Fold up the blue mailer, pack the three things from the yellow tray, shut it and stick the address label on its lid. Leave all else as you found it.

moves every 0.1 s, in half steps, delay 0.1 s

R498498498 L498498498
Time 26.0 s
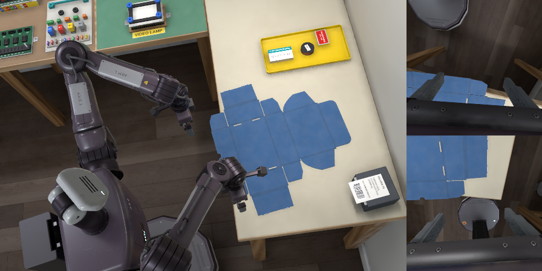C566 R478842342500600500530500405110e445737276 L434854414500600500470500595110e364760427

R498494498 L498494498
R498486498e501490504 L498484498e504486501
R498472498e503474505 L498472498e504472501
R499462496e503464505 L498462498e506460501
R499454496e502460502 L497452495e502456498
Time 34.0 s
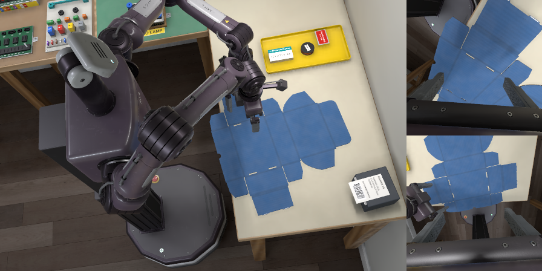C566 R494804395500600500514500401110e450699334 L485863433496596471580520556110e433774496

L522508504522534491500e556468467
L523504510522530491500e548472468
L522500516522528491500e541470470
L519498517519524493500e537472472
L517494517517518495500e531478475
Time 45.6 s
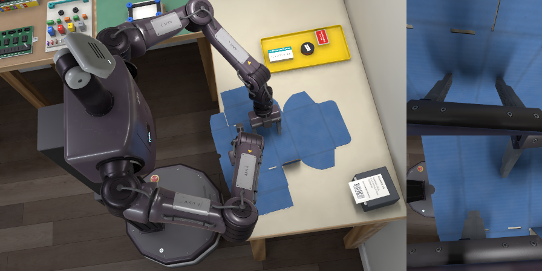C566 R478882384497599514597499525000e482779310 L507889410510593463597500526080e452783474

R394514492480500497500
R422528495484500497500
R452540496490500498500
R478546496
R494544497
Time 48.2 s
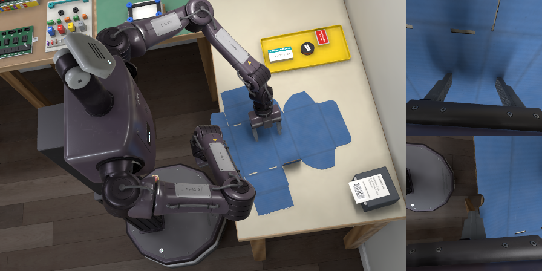C566 R461887384520598505595480525000e481785322 L507889410510593463597500526080e452783474

R521464506500500498500
R527464507
R533466508
R539468509
R545476512e506474499
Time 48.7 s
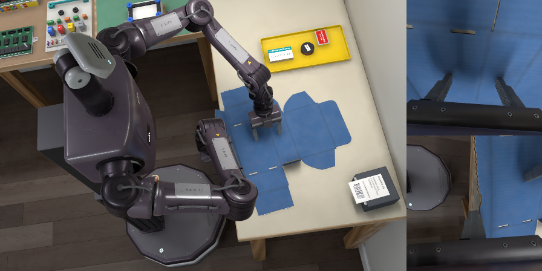C566 R468878386520598505595479525000e483780321 L507889410510593463597500526080e452783474

R551482513
R551490513
R551500513
R549510512
R543516509
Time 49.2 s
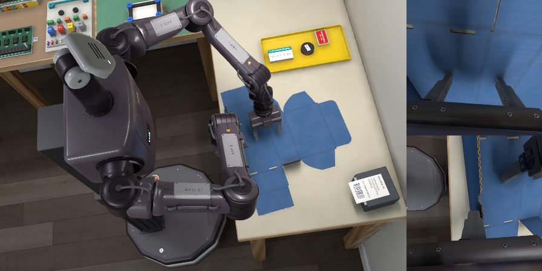C566 R481877389520598505595479525000e483777321 L507889410510593463597500526080e452783474

R537522508
R531524507
R518516503
hold
hold
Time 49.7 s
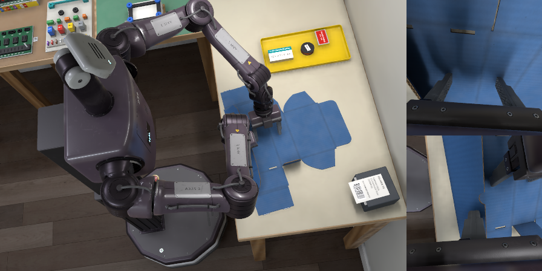C566 R487881391520598505595479525000e483778322 L507889410510593463597500526080e452783474

hold
hold
hold
R475490467503500521500
R448478436501500541500e500482425
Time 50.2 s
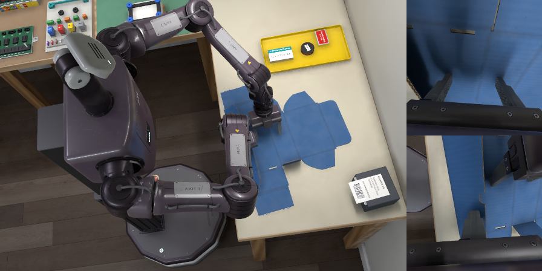C566 R485880389514599506596485525000e483778319 L507889410510592463597500526080e452783474

R444484413497500532500e497482424
R451498407494500513500e491490432
R459514406491500503500e488498437
R471526408492500501500e484504440
R486542413e480508440
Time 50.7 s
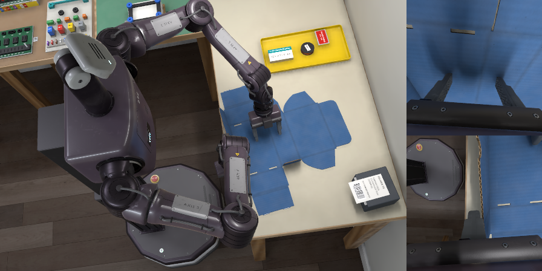C566 R473881365500600501597499525000e480776300 L507889410510593463597500526080e452783474

R505550424
R545534463
R581510503
R580500520
R560500518
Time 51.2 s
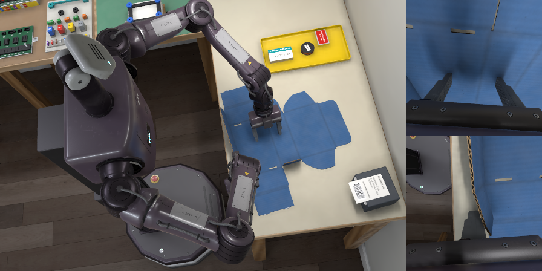C566 R485888357500600500597500525000e479777296 L507889410510593464597500526080e452783474

R547498524
R543498532
R535500544e514500551
R525500555
R511498557
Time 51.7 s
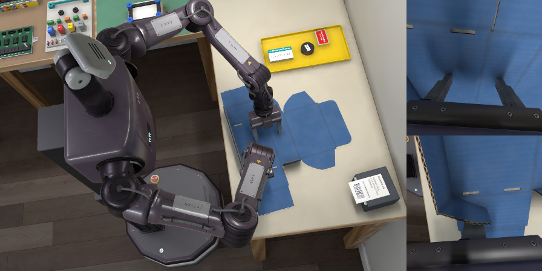C566 R496888367500600500597500525000e482777307 L507889410510593464597500526080e452783474

R497500554
R485500550
R474500544
R463500538
R459502530
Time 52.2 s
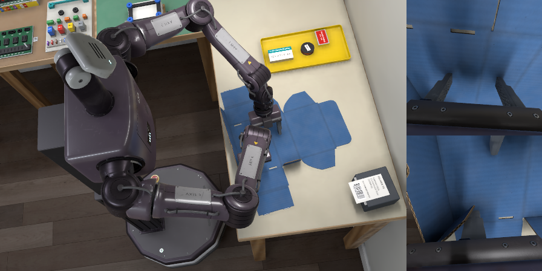C566 R491887381500600500597500525000e482780317 L507889410510593463597500526080e452783474

R473500516
R489500504
hold
hold
hold
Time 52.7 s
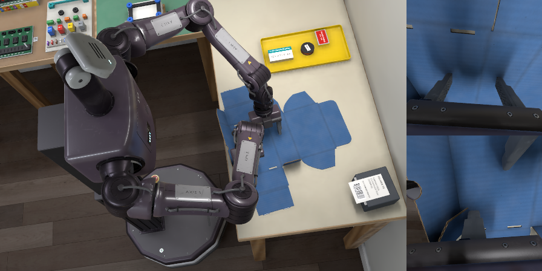C566 R487888383500600500597500525000e482781319 L507889410510593463597500526080e452783474

hold
hold
R498500498
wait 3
R512498510510500502500
R527494523517500505500
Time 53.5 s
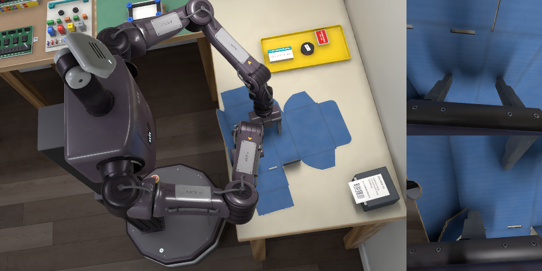C566 R487888383500600501597500525000e482781318 L507889410510593463597500526080e452783474

R532490528521500506500e501494484
R528492527521498506540 L496516501502500500460
R519494519517498505540 L490494509504500501460
R508496512512500502540 L481470519508500501460
R498496510508502501540 L470468533510500502500
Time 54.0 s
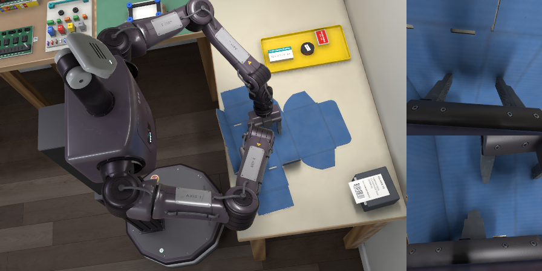C566 R494886390495598519597500526000e482781314 L506889411509593465597500526073e451781477

R494494509508500501540 L457482550515500505460
R494494509508500501540 L452494557517500505460
R498496510508500501540 L454498555517500505460
R501498508508500501540 L456500553517500505500e491482515
R501498506508500501527 L458500554517500505500
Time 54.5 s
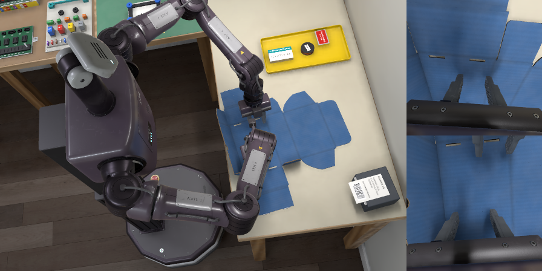C566 R494885393493596526597500525071e481782312 L495885425506598479597500526039e446775484

R501496508508500501500 L456498555517500505500
R501496508508500501500 L455498553517502505500
R499496508508500501500 L453498553517502505500
R498496510508500503500 L449498550517500505500
R498496510508500503500 L434500540511500504500
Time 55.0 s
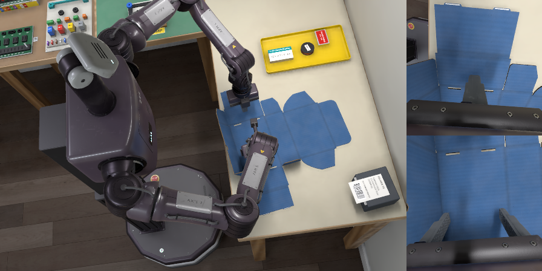C566 R495884396492594533597500525091e481783310 L483885440501600495597500525000e441772490

R499500508508500501500 L415504524508500501500e465496527
R497514504 L397506509e459496530
R498526500 L391506496e455502529
R498528498 L396506480e464510520
R498522498 L413506463e489514504
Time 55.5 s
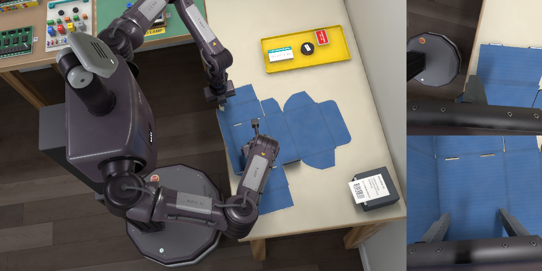C566 R495888397491593536597500526091e480786311 L458886444501600500597499526000e429772498

R501520496 L453506441
R501520496 L500506429
R501522496 L534506457
L556502495
L562500515
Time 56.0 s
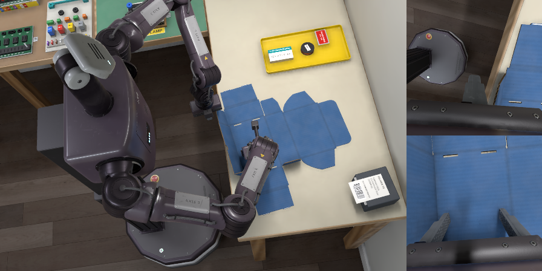C566 R495889398490592537597500526091e480787312 L454887432500600500597500525000e438776492

L560500518
L556500516e516490490
L553498511e518490487
L554498503e521496483
L556498493e526502476
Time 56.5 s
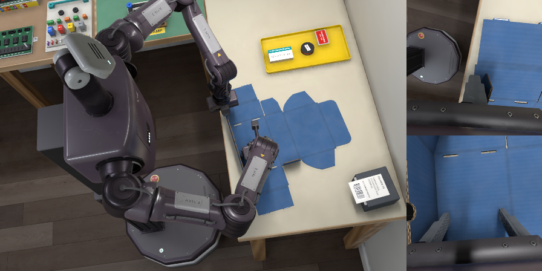C566 R495889398490592537597500526091e480787312 L469887436500600500597500525000e442775488

L552500478e534504467
L548500466
L538498456
L525498449
L511500447
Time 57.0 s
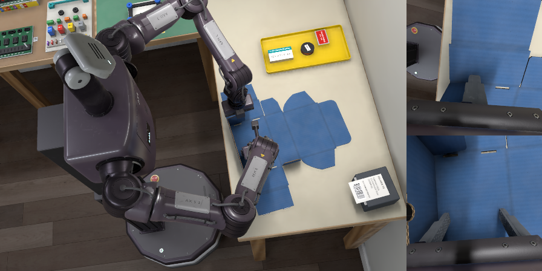C566 R495889398490592537597500526091e480787311 L481887427500600500597500525000e451777479

L501500447
L486500449
L480500452
L485500471
L493500491
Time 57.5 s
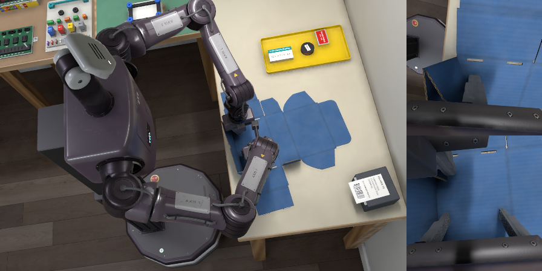C566 R495889398490592537597500526091e480787312 L479887414500600500597500525000e455780472

hold
hold
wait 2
L502502502
L501504504
L501502504
